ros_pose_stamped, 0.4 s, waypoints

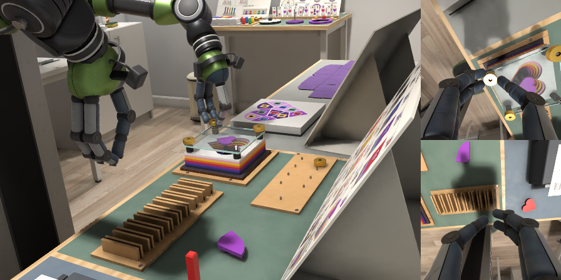R 407 -176 172, 0 0 -100, -1 -100 0, 7, tips 0 -13 145, 12 11 146, -12 11 146. L 344 230 82, -5 2 -100, 86 -50 -5, 19, tips 0 19 146, 12 -17 147, -12 -17 146. Base. Camera 850 -637 414, -48 80 -36, 87 49 -8
right_pose: {position: {x: 0.4066, y: -0.1764, z: 0.1716}, orientation: {x: -1.000, y: 0.004, z: -0.002, w: 0.001}}
right_gripper: {position: 0.0066}
right_thumb: {thumb_x: 0.0000, thumb_y: -0.0125, thumb_z: 0.1454}
right_index: {index_x: 0.0115, index_y: 0.0111, index_z: 0.1462}
right_middle: {middle_x: -0.0115, middle_y: 0.0112, middle_z: 0.1463}
left_pose: {position: {x: 0.3443, y: 0.2297, z: 0.0822}, orientation: {x: -0.866, y: -0.500, z: 0.018, w: 0.020}}
left_gripper: {position: 0.0191}
left_thumb: {thumb_x: 0.0000, thumb_y: 0.0192, thumb_z: 0.1456}
left_index: {index_x: 0.0115, index_y: -0.0168, index_z: 0.1469}
left_middle: {middle_x: -0.0115, middle_y: -0.0174, middle_z: 0.1463}
base: {forward: 0.0000, left: 0.0000, turn_left: 0.000}

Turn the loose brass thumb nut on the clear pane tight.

right_pose: {position: {x: 0.4067, y: -0.1764, z: 0.1715}, orientation: {x: -1.000, y: 0.004, z: -0.002, w: 0.001}}
right_gripper: {position: 0.0067}
right_thumb: {thumb_x: 0.0000, thumb_y: -0.0123, thumb_z: 0.1451}
right_index: {index_x: 0.0115, index_y: 0.0103, index_z: 0.1462}
right_middle: {middle_x: -0.0115, middle_y: 0.0105, middle_z: 0.1463}
left_pose: {position: {x: 0.3430, y: 0.2276, z: 0.0824}, orientation: {x: -0.999, y: -0.030, z: -0.001, w: 0.013}}
left_gripper: {position: 0.0004}
left_thumb: {thumb_x: 0.0000, thumb_y: 0.0012, thumb_z: 0.1386}
left_index: {index_x: 0.0115, index_y: -0.0032, index_z: 0.1418}
left_middle: {middle_x: -0.0115, middle_y: -0.0048, middle_z: 0.1423}
base: {forward: 0.0001, left: 0.0000, turn_left: 0.000}
